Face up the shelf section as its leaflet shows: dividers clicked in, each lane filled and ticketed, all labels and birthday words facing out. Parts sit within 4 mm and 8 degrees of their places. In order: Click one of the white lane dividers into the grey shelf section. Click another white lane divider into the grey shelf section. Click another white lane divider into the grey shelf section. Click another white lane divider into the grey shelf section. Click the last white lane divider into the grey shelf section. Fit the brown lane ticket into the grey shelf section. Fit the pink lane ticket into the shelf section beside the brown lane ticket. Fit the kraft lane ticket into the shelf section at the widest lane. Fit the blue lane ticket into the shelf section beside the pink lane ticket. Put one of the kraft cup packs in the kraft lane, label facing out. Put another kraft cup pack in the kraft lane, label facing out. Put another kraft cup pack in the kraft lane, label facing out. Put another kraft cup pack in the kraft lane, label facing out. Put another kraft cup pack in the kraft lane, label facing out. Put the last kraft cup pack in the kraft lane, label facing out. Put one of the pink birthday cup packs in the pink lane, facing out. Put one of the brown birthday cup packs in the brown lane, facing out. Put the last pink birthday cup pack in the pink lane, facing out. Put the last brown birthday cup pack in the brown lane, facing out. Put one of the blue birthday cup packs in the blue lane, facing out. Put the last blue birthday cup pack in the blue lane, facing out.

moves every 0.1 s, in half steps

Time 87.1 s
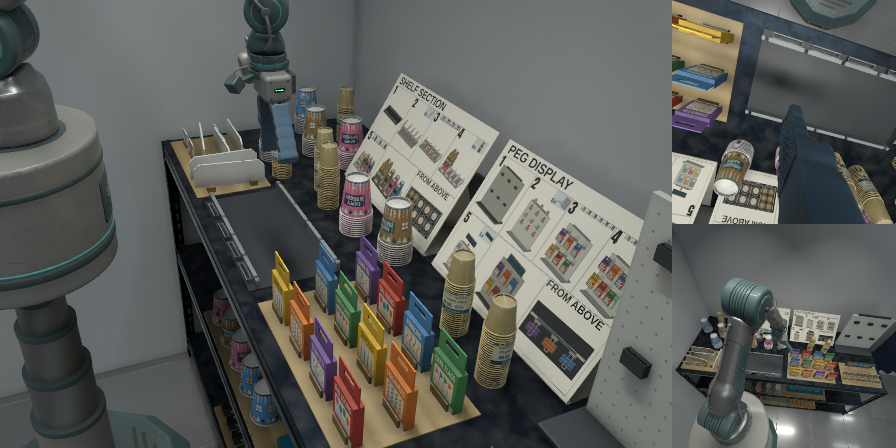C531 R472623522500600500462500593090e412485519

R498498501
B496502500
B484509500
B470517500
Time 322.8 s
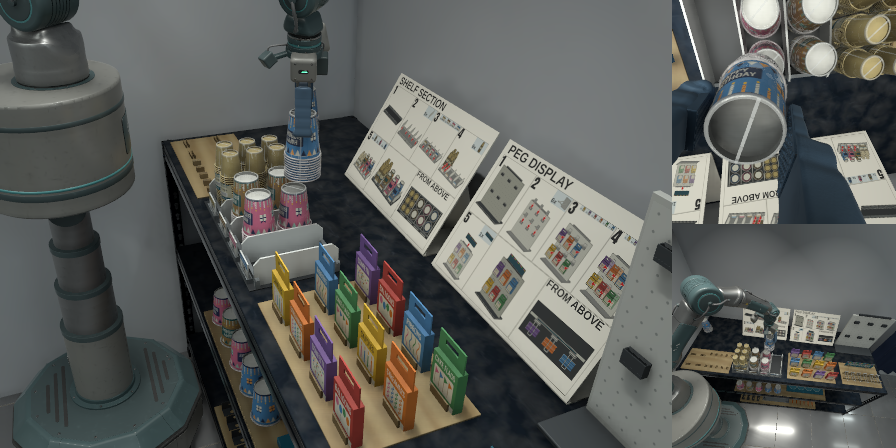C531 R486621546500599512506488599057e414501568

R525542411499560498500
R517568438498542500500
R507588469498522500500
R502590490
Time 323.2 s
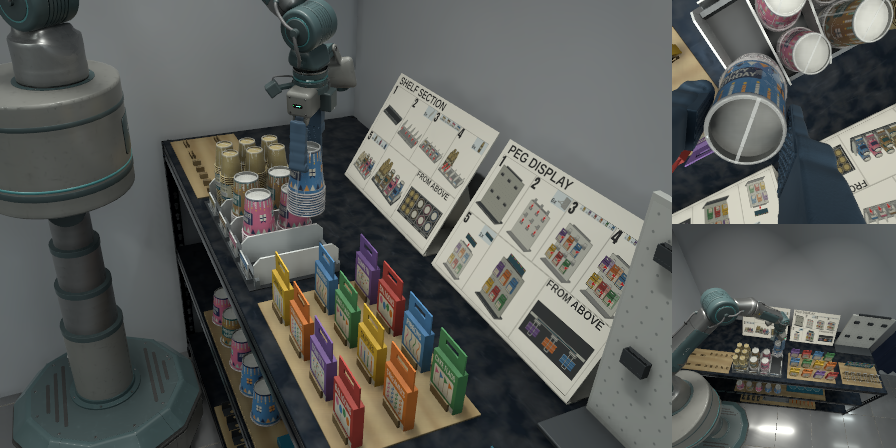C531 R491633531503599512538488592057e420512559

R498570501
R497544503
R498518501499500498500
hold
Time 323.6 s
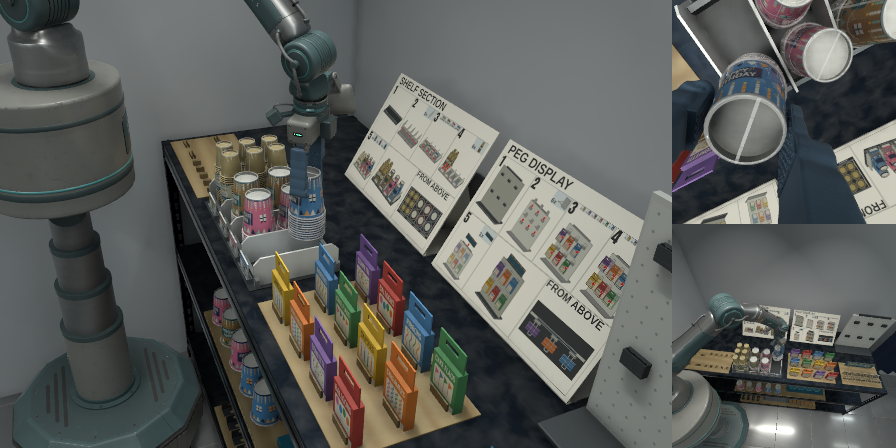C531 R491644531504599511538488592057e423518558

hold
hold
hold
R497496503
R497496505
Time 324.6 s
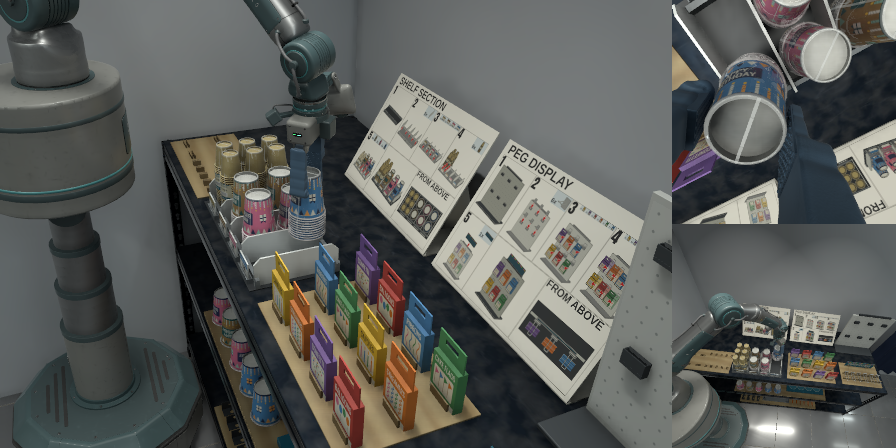C531 R491645532504599511538488592057e423518558

R501526506498498500500
R500530502
R496522501
hold
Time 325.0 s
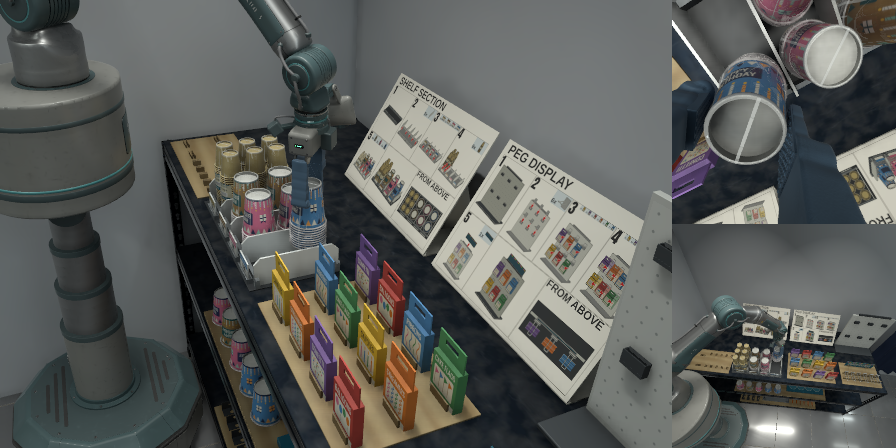C531 R491651533504599510537489592057e425522558

hold
hold
R498514501
R498532501502502499500
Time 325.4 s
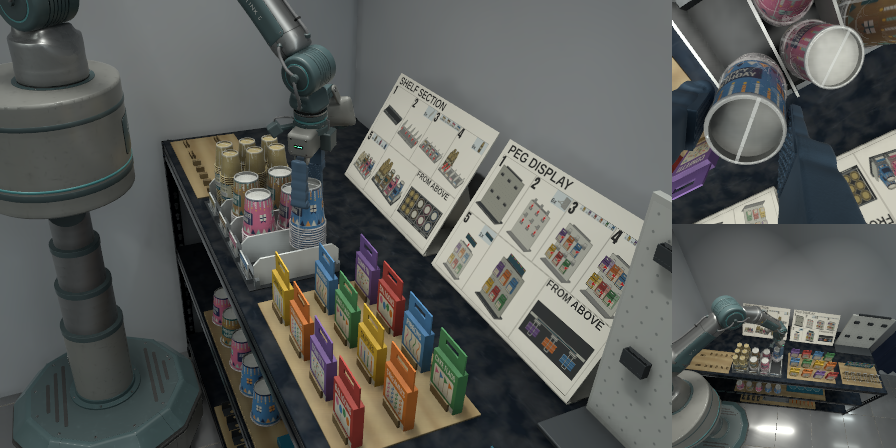C531 R491652532504599510537489592057e426522557

R498544501
R498540500
R498532501
R496524501
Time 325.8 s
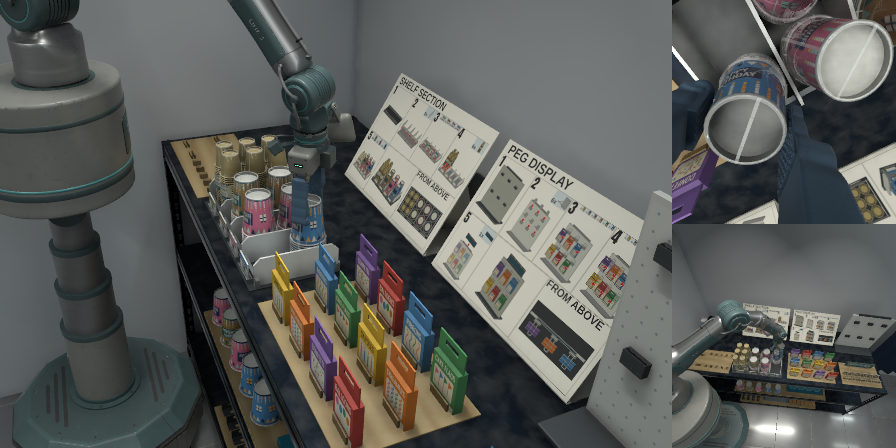C531 R491661532505599511538488592057e428528556

R496514501
R496508501
R498502501
hold
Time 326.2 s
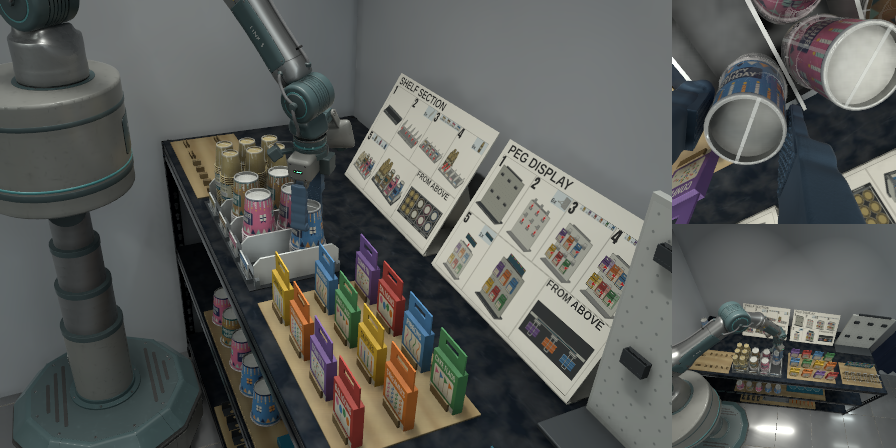C531 R491663533505599511538488592057e429530555

hold
R498498501500500500507
hold
hold
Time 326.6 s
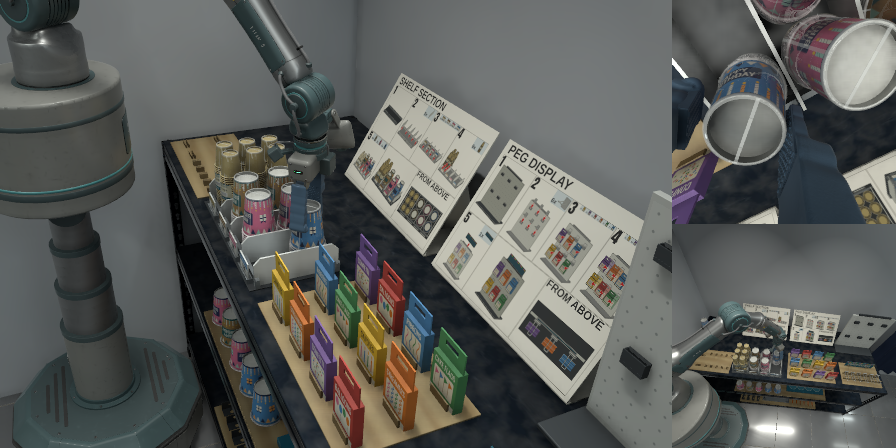C531 R491663533504599511538488592065e429530556

hold
R498488501
R498474501
R498450501
R497428503500498500500
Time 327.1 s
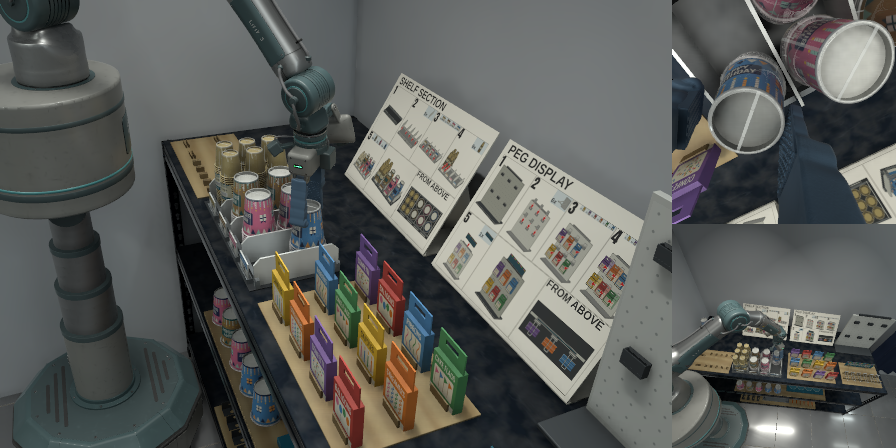C531 R491659533505599511538488592065e428527556

R496426516500492500500
R493448537500482500500
R492474568500468498500
R491488599499452498500
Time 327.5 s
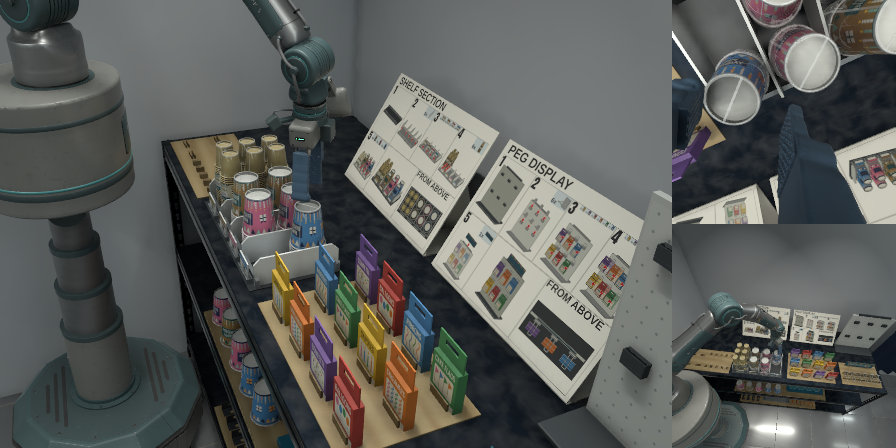C531 R491648540504599511526488596065e425518561

R488494620499442496506
R485496632501436496500
R484496634501436496500
R484498634503436497500
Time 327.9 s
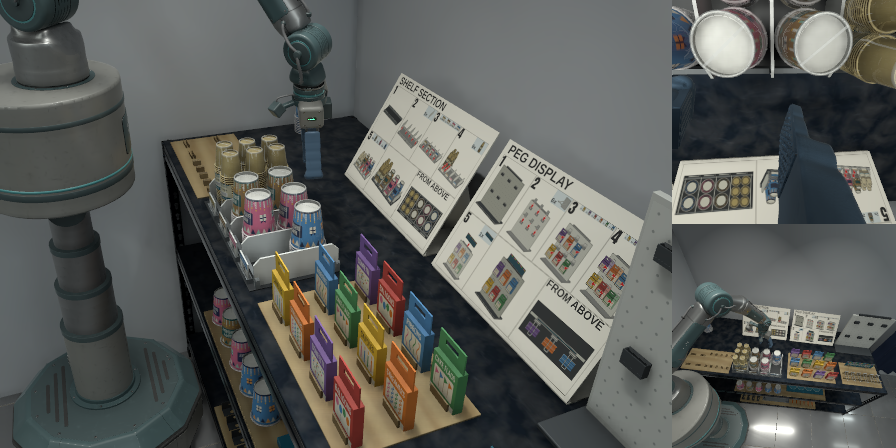C531 R489648565502599512483489598071e426512575

R486498634503436497500
R486498634503434497500
R486496634503434497500
R484496634505436497500
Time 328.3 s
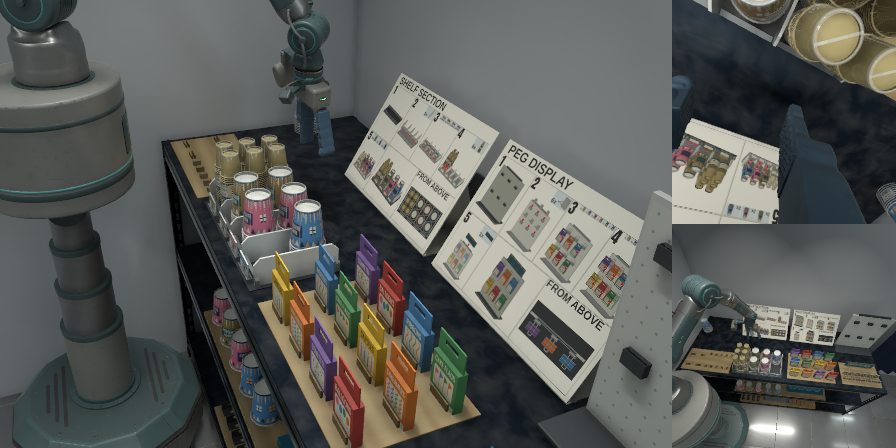C531 R487648593499599513441489580071e426510590

R485496632507436498500
R485498632507436498500
R485498632505436497500
R486498634505436497500
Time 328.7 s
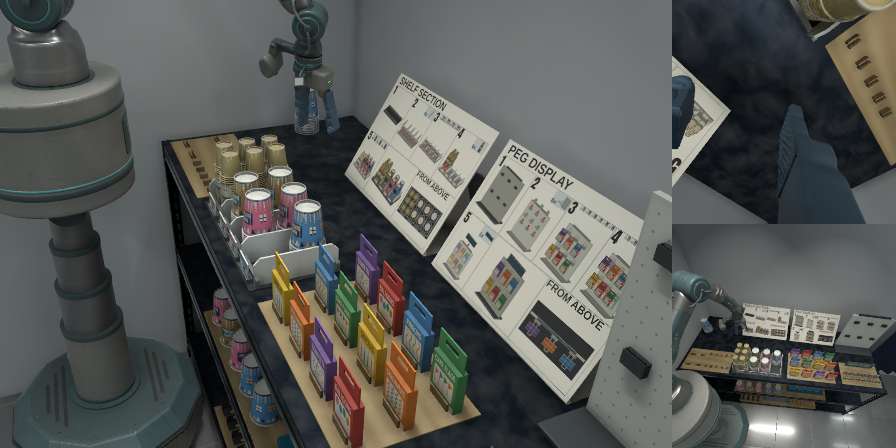C531 R484648620495599514411489545071e426511605

R486496634506434499500
R484496634506434499500
R485498632506436499500
R485498632506436499500
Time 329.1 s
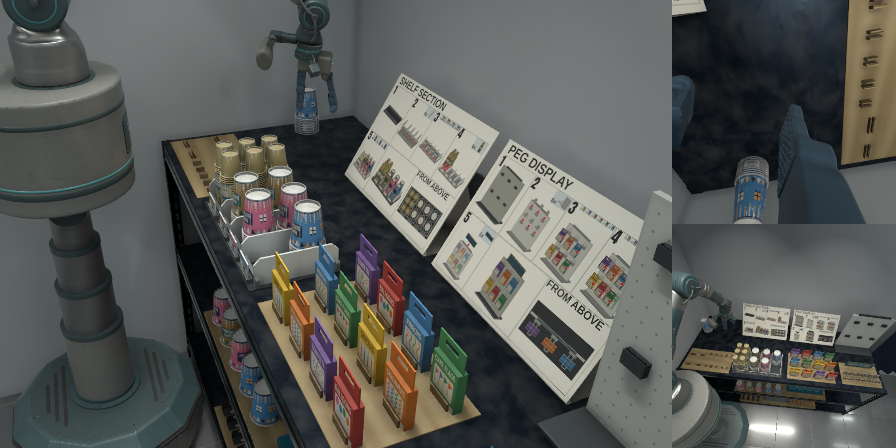C531 R482648647489598513401489499071e426514621

R487498631506436501500
R487498631506436501500
R487498631506436501500
R485498632505436503500
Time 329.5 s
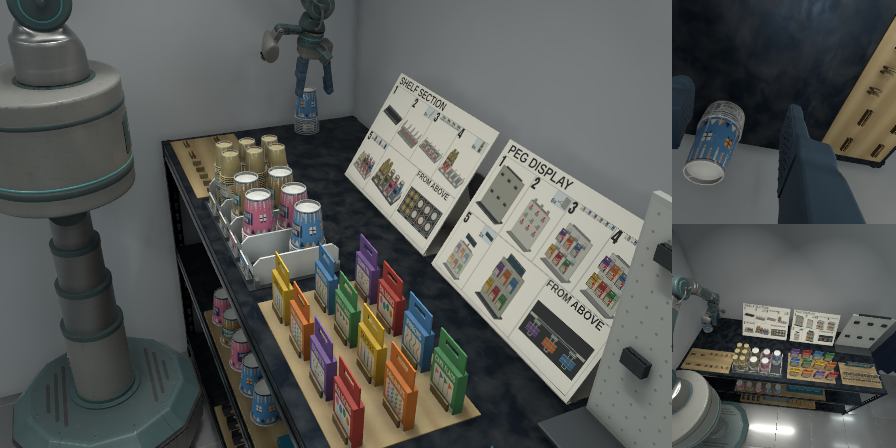C531 R480648674482598510412488455071e425523636

R486498626505438503500
R487500616505442503500
R490504594504454501500
R493514564504468501500
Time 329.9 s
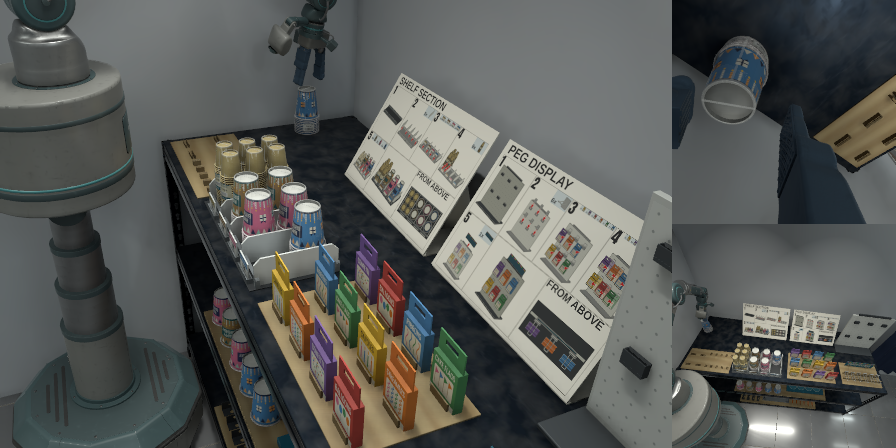C531 R477648698477597503438488423071e423537651

R496516532504484501500
R498508510502494500500
hold
hold
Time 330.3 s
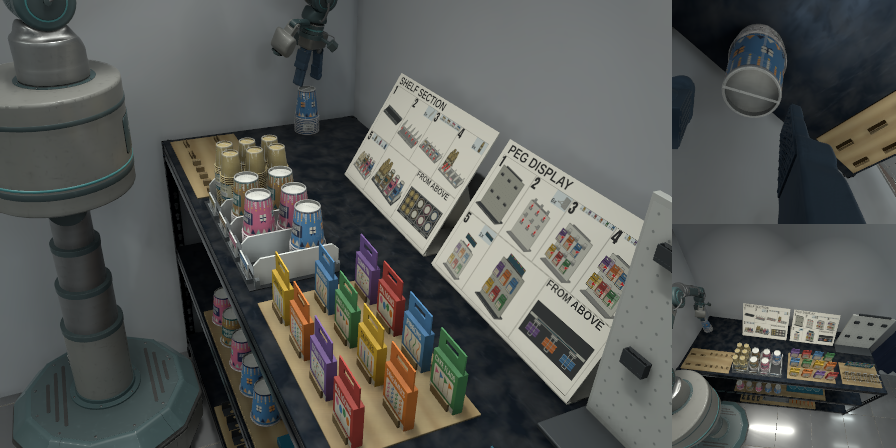C531 R477651703476597502444488418071e423542654

hold
R499498496
hold
R499498494
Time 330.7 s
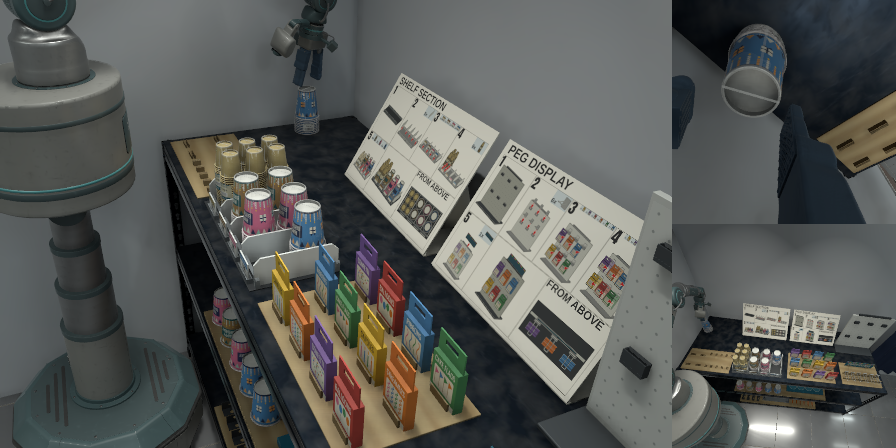C531 R477651703476597502444488418071e423542653

R500498492
hold
hold
hold
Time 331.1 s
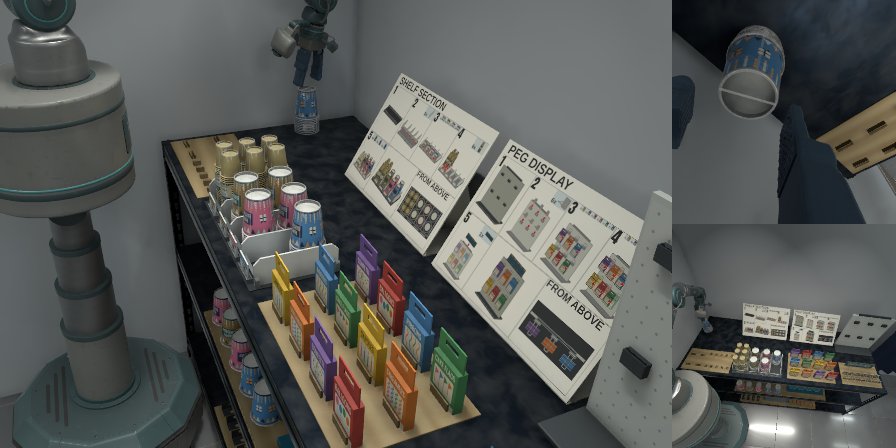C531 R477651702476597502444488418071e423542653

R499504496500498498500
R499516496
R499536498502498500500
R499550498
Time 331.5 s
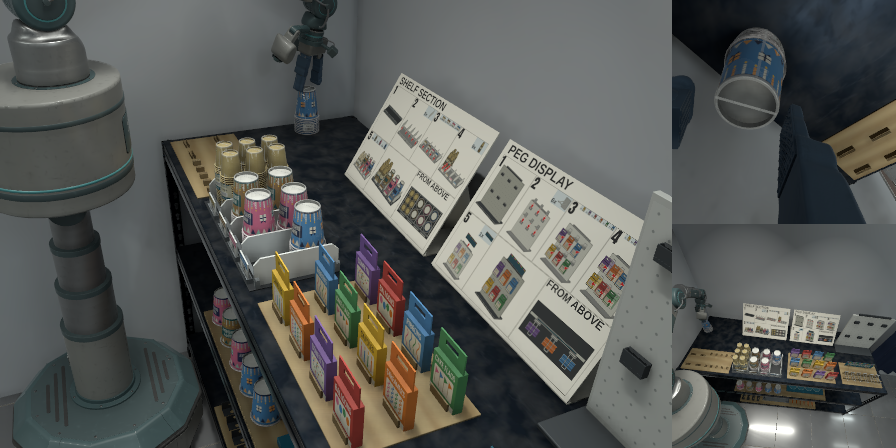C531 R477656702477597503445489417071e424544653

R499548496
R499534498
R500518500
R500508500
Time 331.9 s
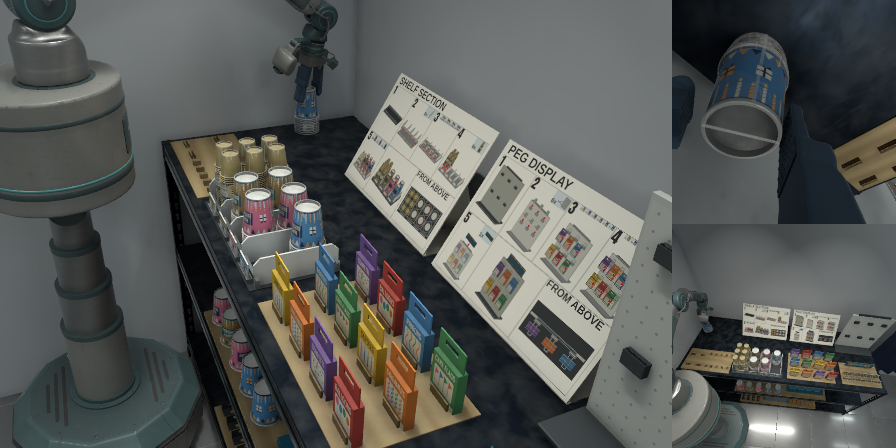C531 R477663702476597503445489417071e425550654

R500502500
hold
hold
R499496498500500498486
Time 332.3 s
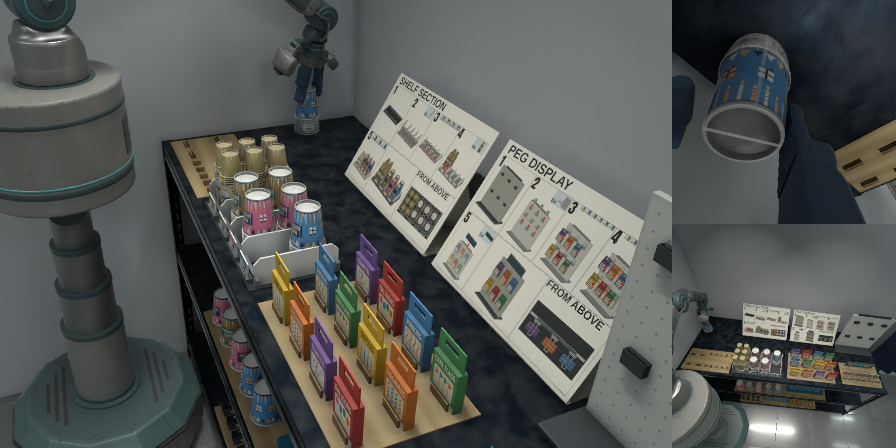C531 R478664703476597503445489417071e425551654

hold
R497496497500500500500
hold
R499496496500500500497
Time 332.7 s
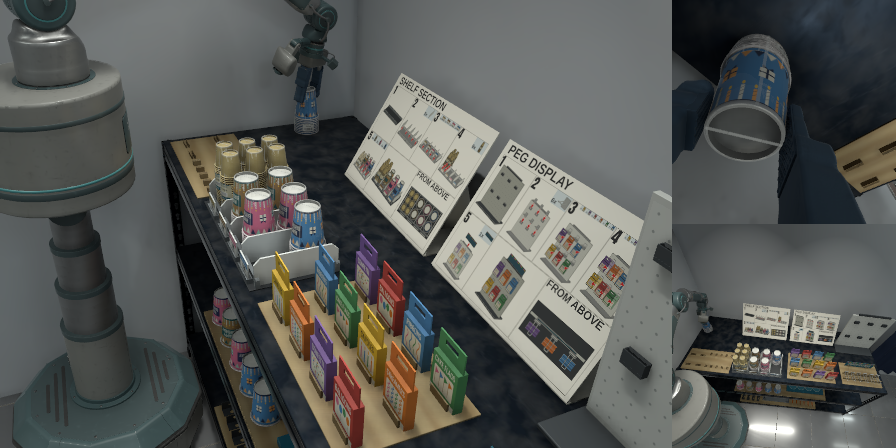C531 R478664703477597503445489417058e425551654

R499484496
R499468498
R499444498
R497428497
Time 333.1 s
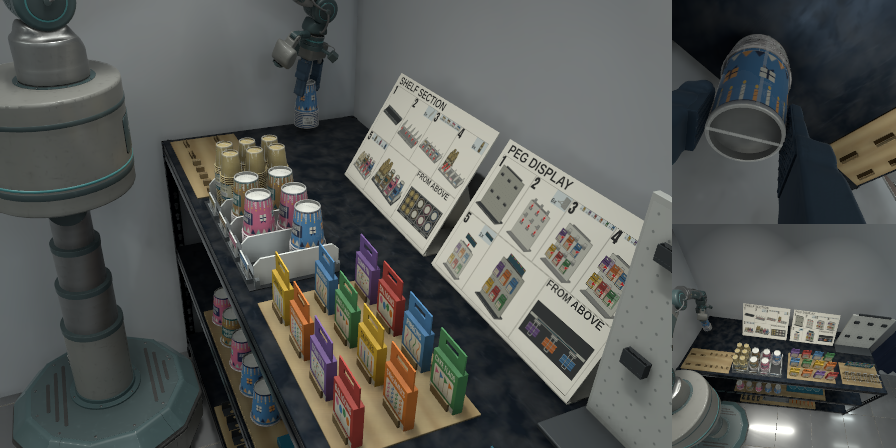C531 R478656703477597503445489417057e424547654

R499432498
R497450497
R499474498
hold
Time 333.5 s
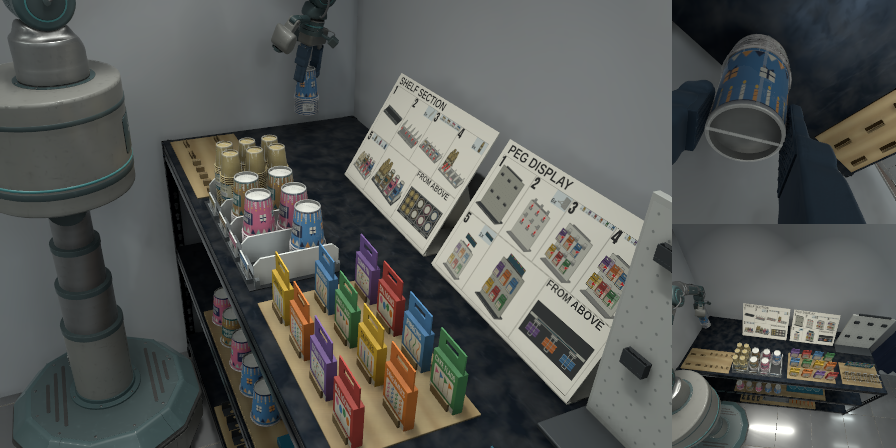C531 R478648703477597503445489417057e423540653

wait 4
R497496497
hold
hold
hold
R497482485500510500500
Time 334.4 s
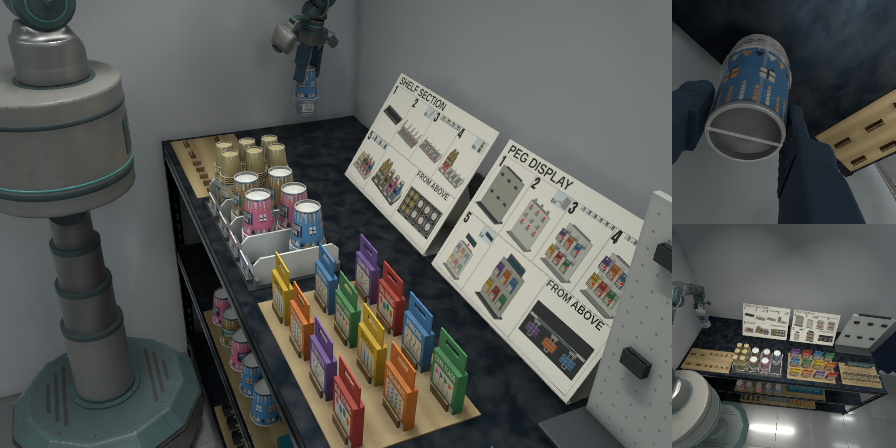C531 R477648703477597503445489417057e423540653

R498464467500522500500
R499432436500542500500
R499410409500560500500
R498394387502576500500
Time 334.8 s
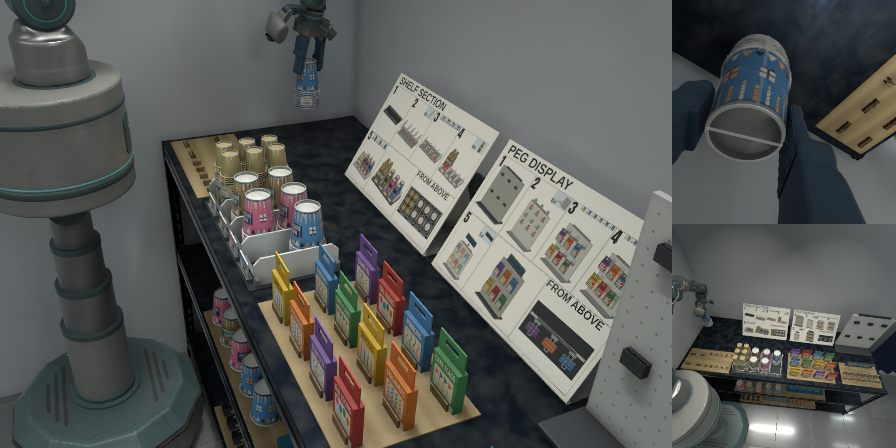C531 R477637692479597509424489435057e421524644

R497398376500584500500
R498420372500588500500
R500448372500588502500
R500474372500588502500
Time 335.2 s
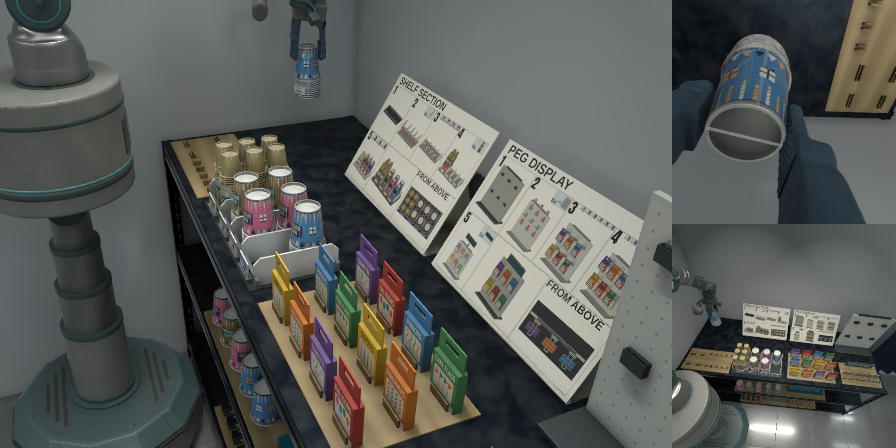C531 R477621667488597520401490491057e413501625

R502490373500586502500
R500496372498586500500
R500498370498586500500
R498496372498588500500
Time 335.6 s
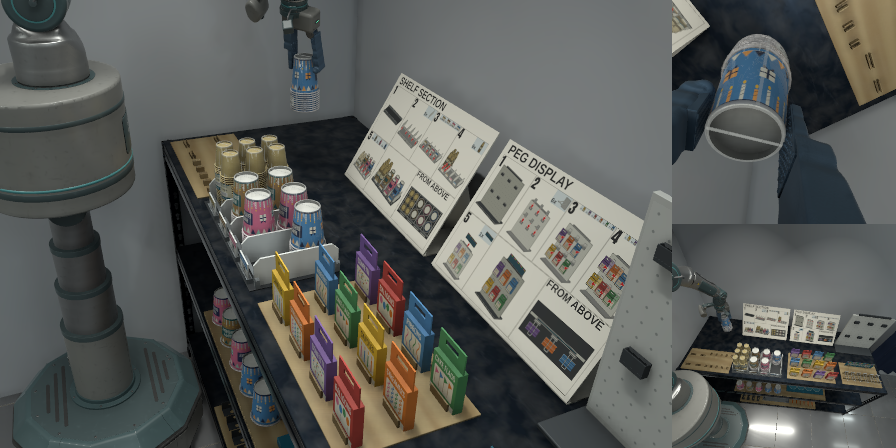C531 R478620641501597524414489550057e408492610

R500498372500588500500
R500498372500588500500
R500498370498586500500
R498496370498586500500
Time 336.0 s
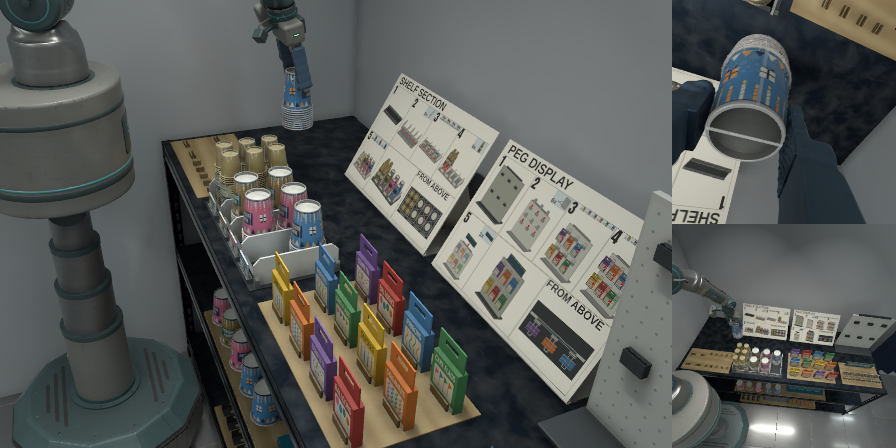C531 R478620614515597519460488591057e403487599

R498496370498586500500
R500498370498588500500
R500498370498588500500
R498498370498588501500
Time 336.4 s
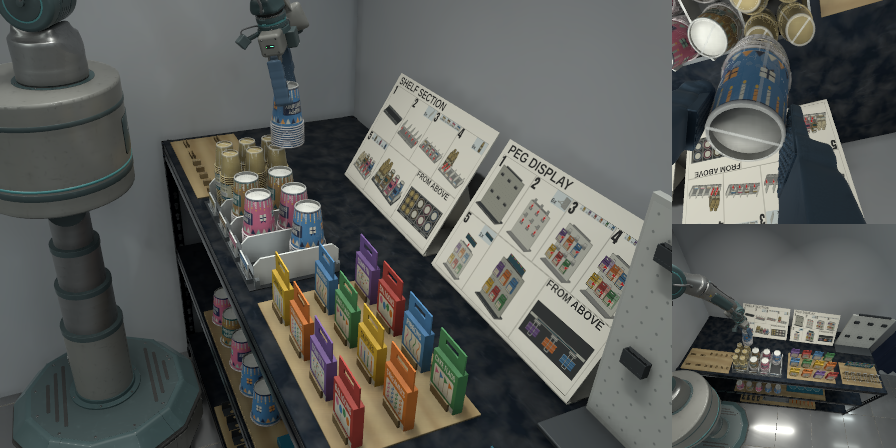C531 R478620587523597508521487597057e400485590

R497496368496588501500
R497498368496588499500
R498498370496588499500
R496496370496588499500
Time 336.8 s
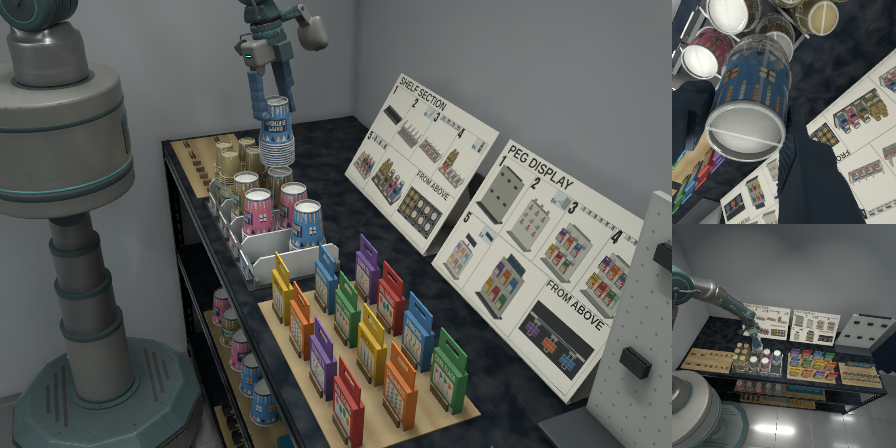C531 R477620560522597493574488566057e400486582

R497496368496588501500
R495496367498588501500
R494498369498586500500
R495506375496582499500
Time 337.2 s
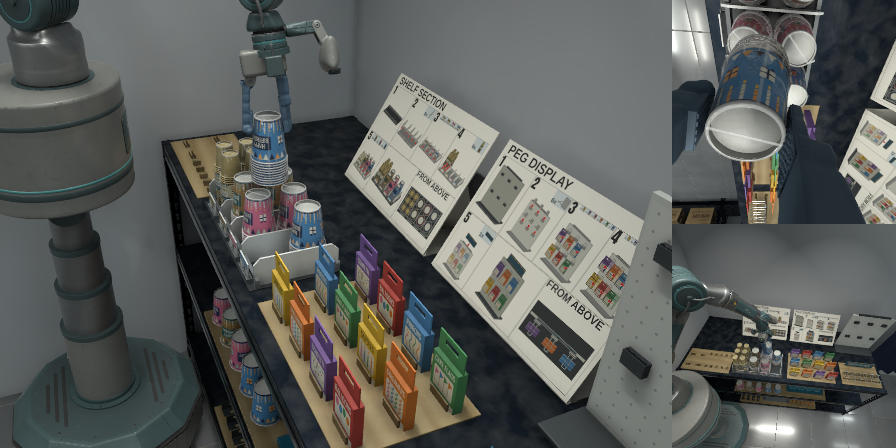C531 R476620533513598482599489510057e403491572

R495518386496576501500
R497546411496560501500
R498570438496542501500
R497586468496522499500
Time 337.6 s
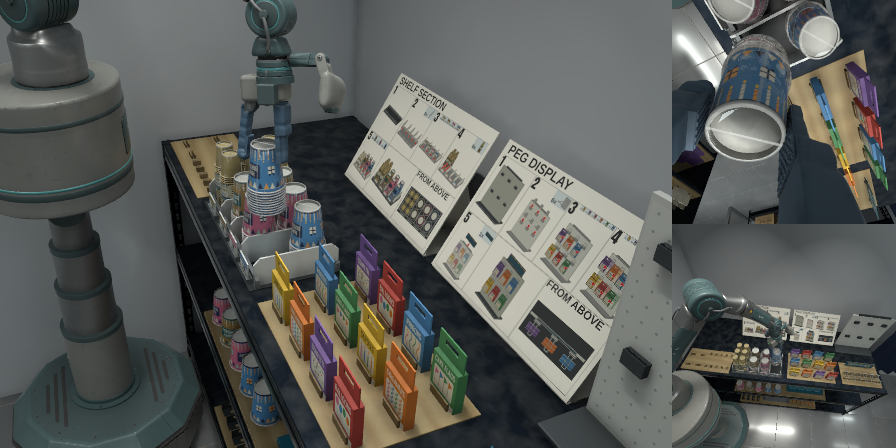C531 R475629514503597478594490467057e411501562

R498584489
R498566501498500500500
R499542504
R499518504
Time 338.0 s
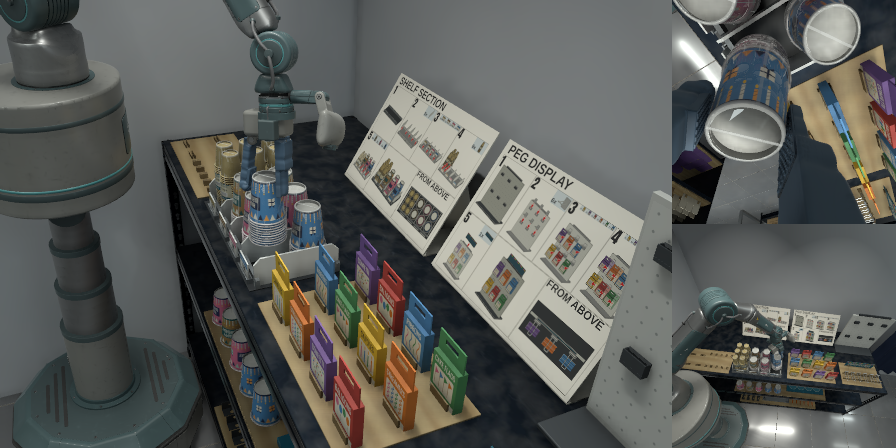C531 R475643513502597477592489463057e417509559

hold
hold
hold
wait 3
R499498506
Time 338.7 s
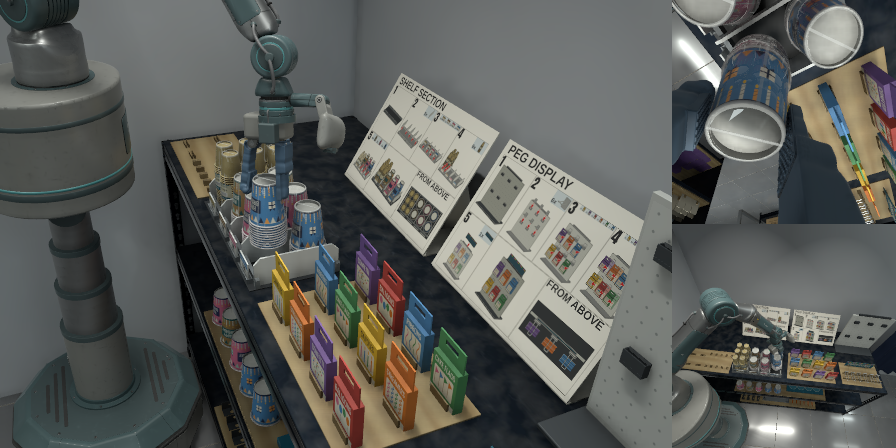C531 R475644513503597477593489464057e417510559

hold
hold
hold
R496504501
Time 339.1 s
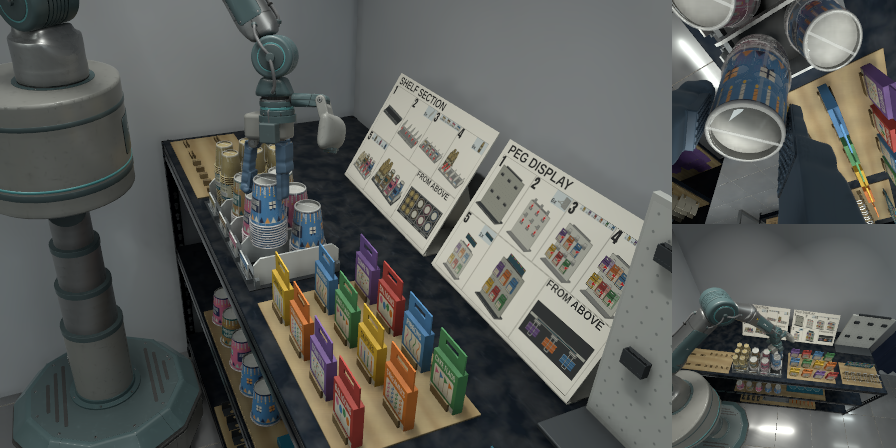C531 R475644514503597477593489464057e417510559

R496514501
R498528501500502500500
R498532501
R498522501
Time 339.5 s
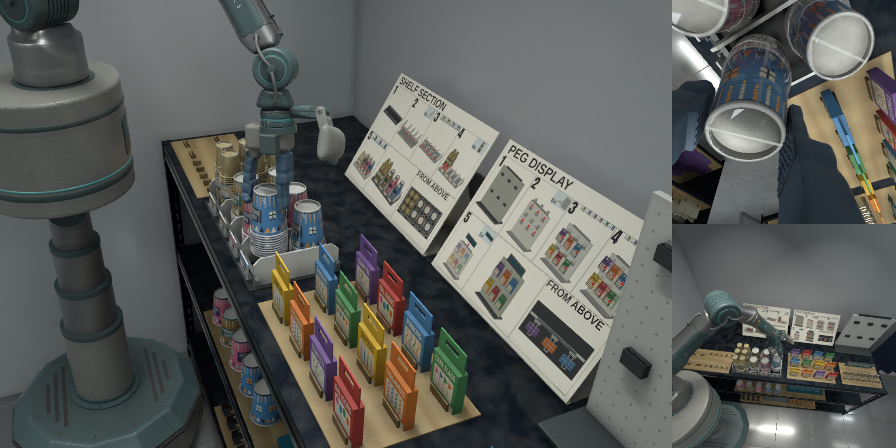C531 R475651514502597477592489463057e420513558

hold
hold
hold
R501514502
